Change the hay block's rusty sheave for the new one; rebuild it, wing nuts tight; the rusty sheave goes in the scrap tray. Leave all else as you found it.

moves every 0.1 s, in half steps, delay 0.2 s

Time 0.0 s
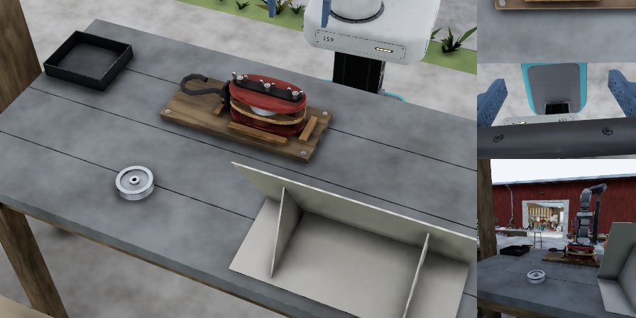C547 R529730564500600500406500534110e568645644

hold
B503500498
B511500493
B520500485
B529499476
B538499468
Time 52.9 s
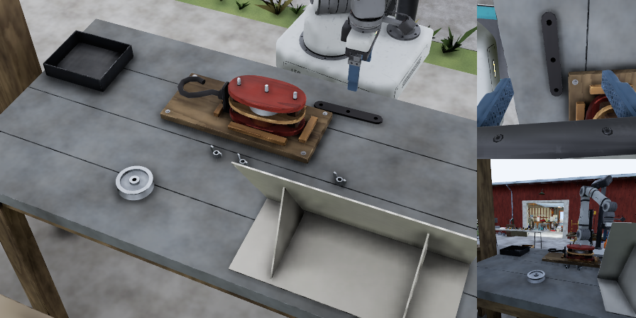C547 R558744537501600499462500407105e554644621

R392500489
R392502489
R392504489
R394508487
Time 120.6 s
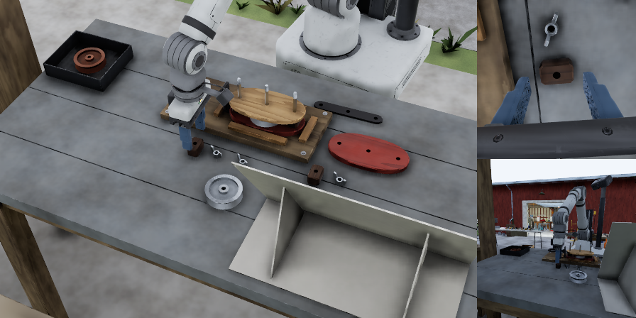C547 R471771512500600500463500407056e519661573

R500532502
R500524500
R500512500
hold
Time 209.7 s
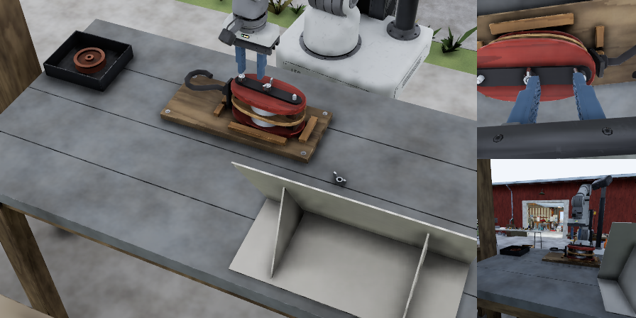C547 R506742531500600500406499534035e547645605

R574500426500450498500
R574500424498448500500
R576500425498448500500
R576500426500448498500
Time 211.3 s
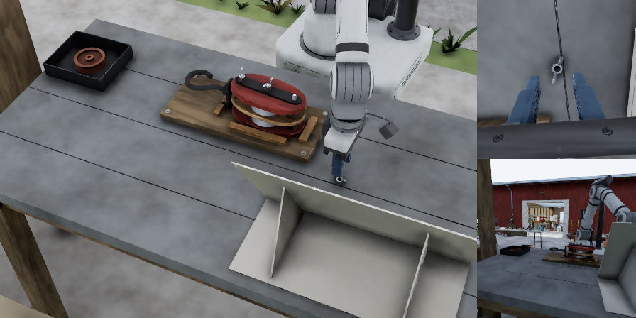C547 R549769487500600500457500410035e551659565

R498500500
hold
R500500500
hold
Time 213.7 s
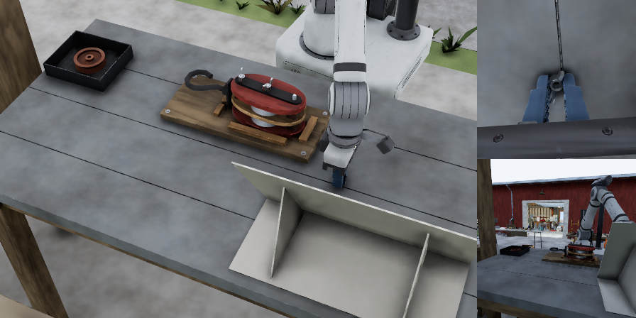C547 R549778487500600500458500409014e551662560

hold
R500486500
R500466500
R500440500500496500500
R500422502500492500500
R497412505500490500500
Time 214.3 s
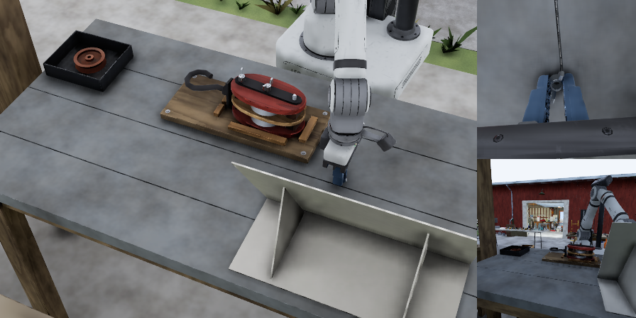C547 R549773487500600500458500409014e551660564

R493412513500488500500
R484418525500488500500
R477424540502488500500
R469436559502486500500
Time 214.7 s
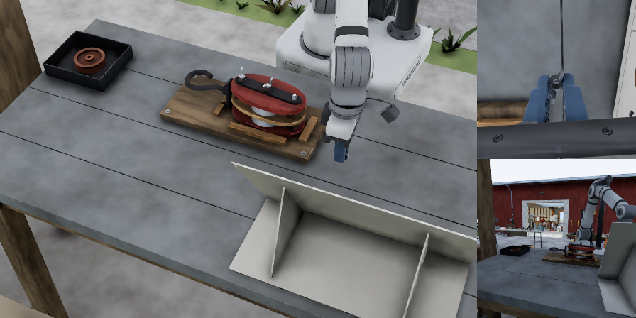C547 R548755489500600499466499406014e551654574

R459452575500484500500
R452470590500484500500
R446486595502486500500
R449502591502486500500
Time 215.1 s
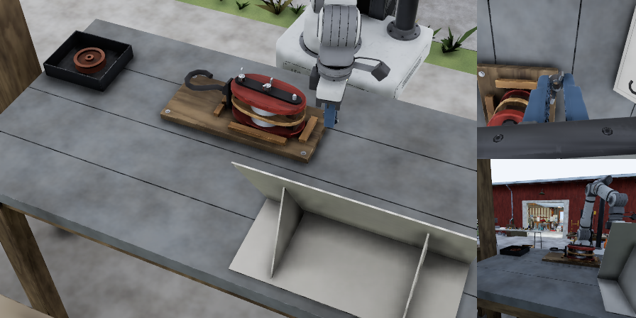C547 R540742502500600499476499403014e550648591

R455514582502486500500
R470522555502490500500
R485526523
R495518505
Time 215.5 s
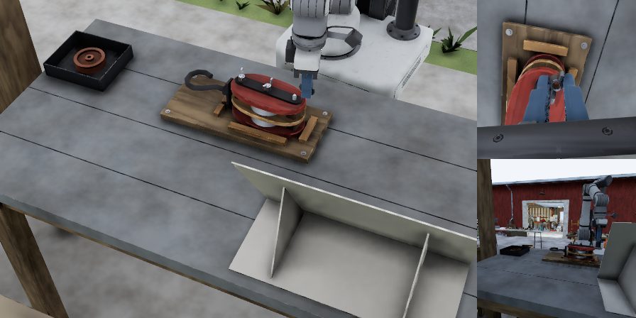C547 R530743521501600499486500401014e550645603

hold
hold
hold
R507500497
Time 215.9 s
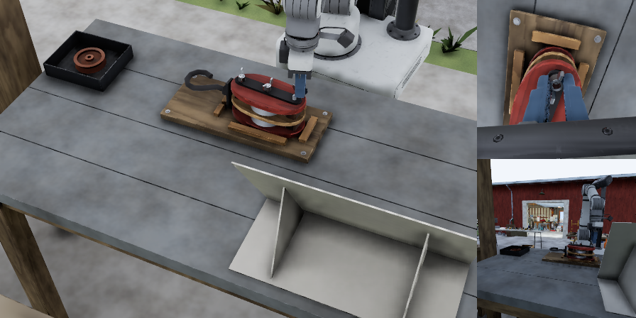C547 R529746523500600500487500401014e550645603

R515500499
R516500500
R515500499
R509500498
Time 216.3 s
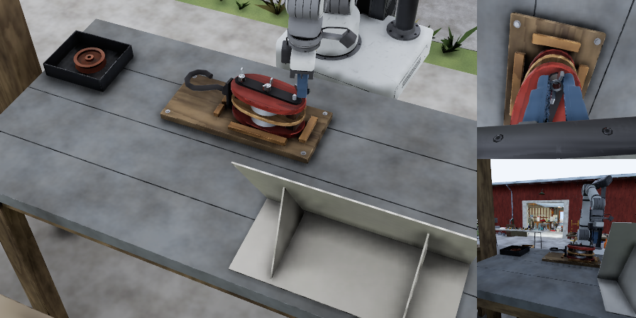C547 R531746522500600500487500401014e550645603

R504500499
hold
hold
R492500500
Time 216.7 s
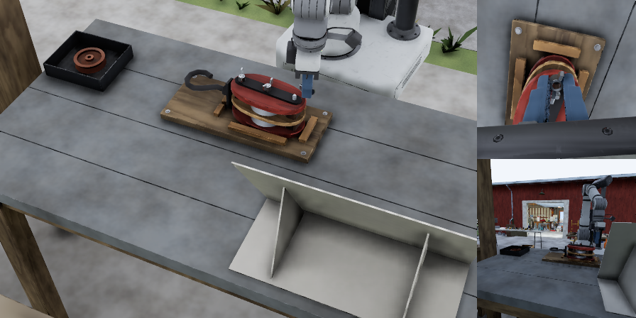C547 R532746522500600500487500401014e551645603

R485500503
R479502504
R478502505
R478502505
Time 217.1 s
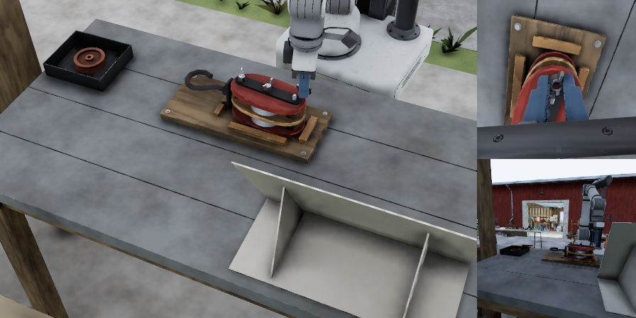C547 R530747523500600500487500401014e550645603

R483502504
R489506502
R496510499
R500512500
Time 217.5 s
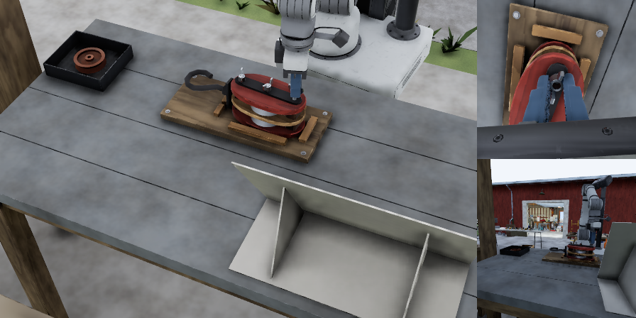C547 R526748523500600500487500401014e549645602

R500512500
hold
hold
R500502500500544500500
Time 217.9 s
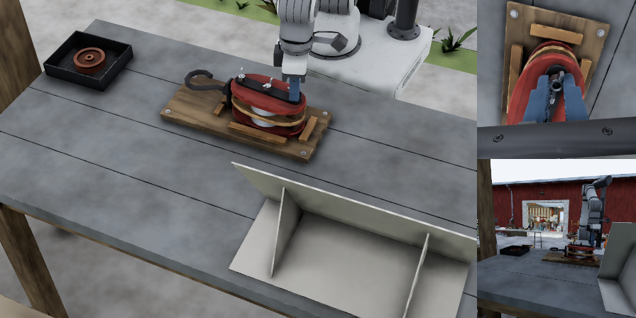C547 R526749523500600500487500401014e549646601

R500502500500580500500
R500502500500562500500
R500500500500524500526
hold
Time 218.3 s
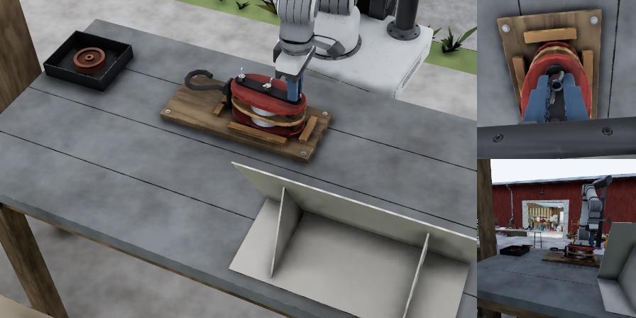C547 R526749523500600500451500413014e549646601

hold
hold
hold
hold
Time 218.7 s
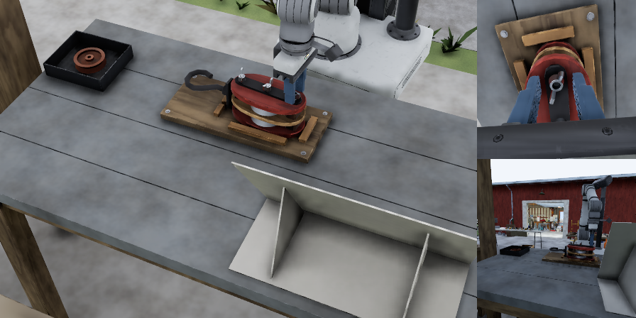C547 R526750523500600500450500414040e549646601

R502498500
R505490497
R510482492
R515486477
R516494463
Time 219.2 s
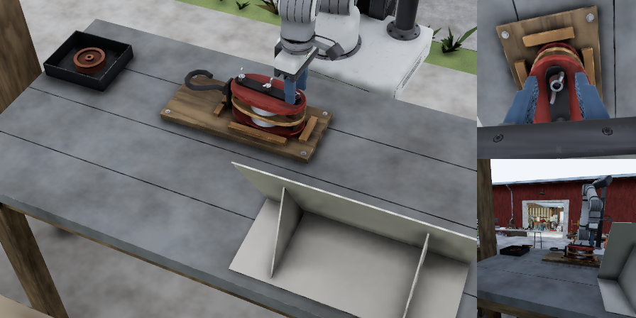C547 R527748523500600500450500414040e549646602

R505500460
R491500467
R490500481
R495500493
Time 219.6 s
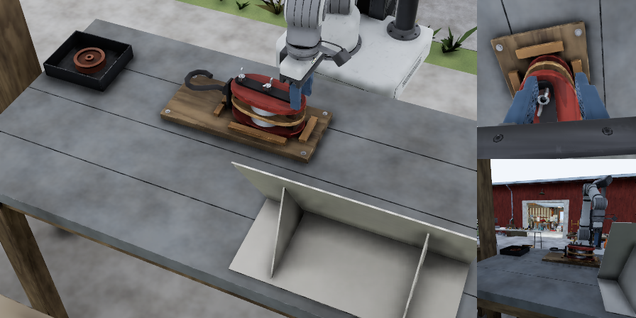C547 R528747515500600500450500414040e548647596

hold
hold
R482500490
R465500484
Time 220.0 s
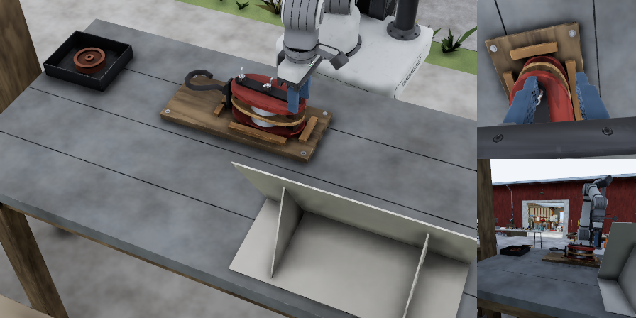C547 R528747514500600500450500414040e548647595

R461500500
R467500521
R466500532
R464500531
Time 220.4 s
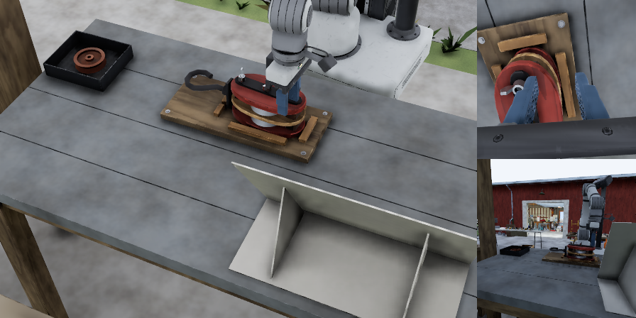C547 R521747514501600500450500414040e546647594

R485500530
R510500531
R528498531
R538500523
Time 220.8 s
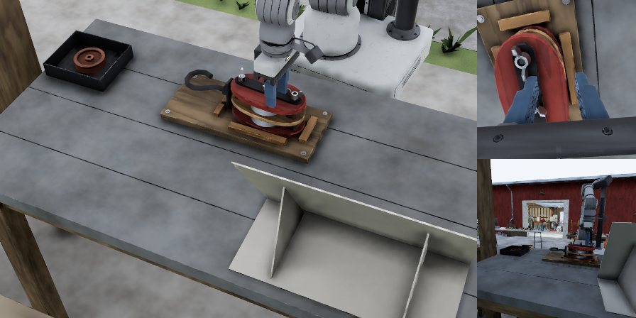C547 R517747521500600500450500414039e547646599

R539500500
R535500479
R536500469
R535500471
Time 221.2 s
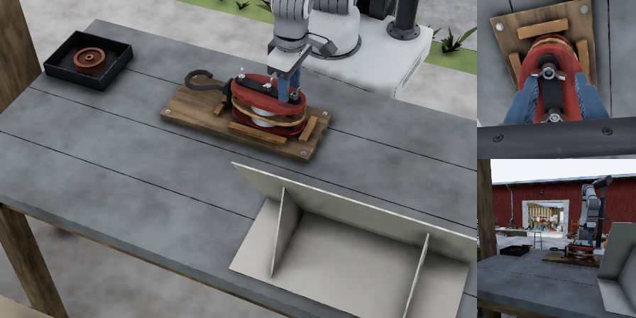C547 R524747521500600500450500414040e549646600

R515500470
R490500469
R472500469
R462500477
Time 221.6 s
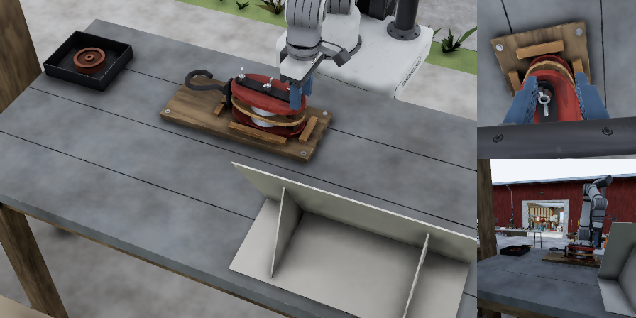C547 R528747515500600501450501414040e548647595

R461500500
R464500523
R464500531
R467500530
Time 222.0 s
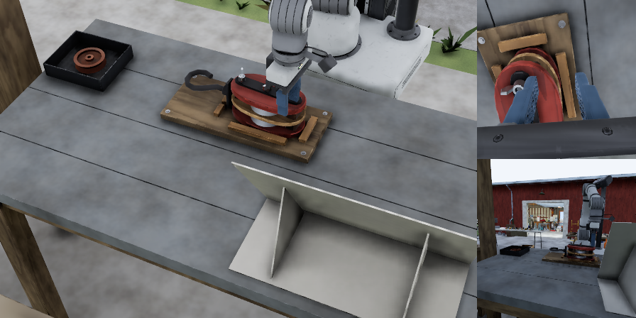C547 R520747514501600500450500414040e546647594

R485500530
R510498531
R528498531
R538498523
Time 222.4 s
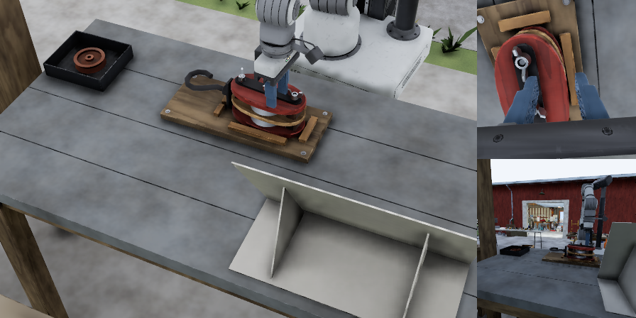C547 R517748521500600500450500414039e547646598

R539500500
R535500479
R536500469
R533500470
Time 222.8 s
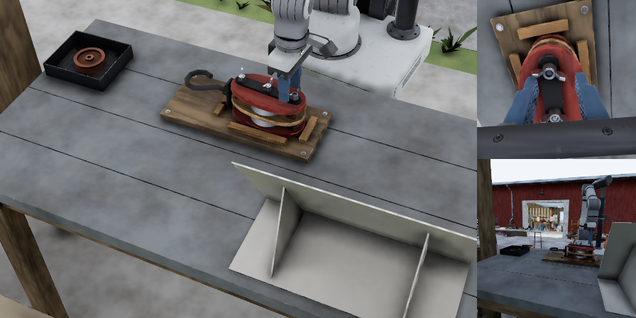C547 R525747521500600500450500414040e549646600

R515500470
R490500469
R472502471
R462500477
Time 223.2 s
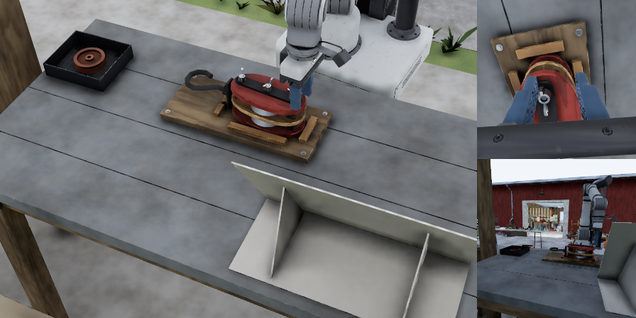C547 R528747515500600501450501414040e548647595

R461500500
R465500521
R464500531
R465500529
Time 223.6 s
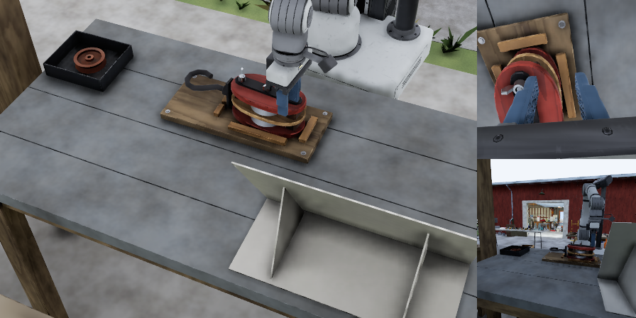C547 R521748514501600500450500414040e546647594

R485502530
R509500533
R528500531
R538500521
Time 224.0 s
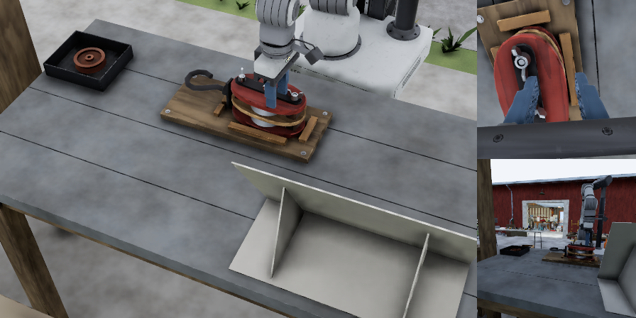C547 R517748521500600500450500414039e547646598

R539500500
R535500479
R536500469
R533500470
